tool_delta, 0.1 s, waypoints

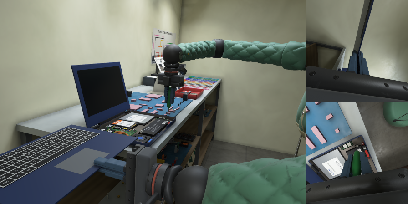R 88 236 1030, 0 100 1, 83 0 -56, 17. L -99 255 456, -93 0 37, 0 -100 0, 3. Base. Camera 343, 1 23 97, 100 -6 0

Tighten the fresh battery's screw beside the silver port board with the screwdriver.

R499501502500500579483 L500501500499500501497 B500500500
